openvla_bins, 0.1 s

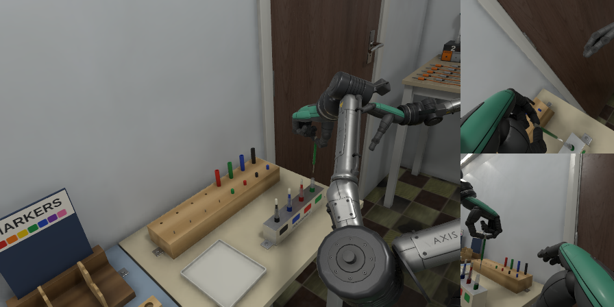R 371 -62 958, -73 69 1, -69 -73 -2, 96, tips 15 -12 123, 21 106 124, 4 106 125, -13 107 122, -28 104 102. L 206 -25 820, 4 80 60, 39 54 -74, 0, tips 17 -35 106, 19 -54 108, 7 -44 71, -10 -40 64, -21 -39 58. Base. Camera 610, -10 -86 -51

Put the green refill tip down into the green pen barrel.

128 128 128 128 128 128 255 128 128 128 128 128 128 128 128 128 128 128 128 128 128 128 128 130 129 126 128 128 0 128 128 128 128 128 128 128 128 128 128 128 128 128 128 128 128 128 128
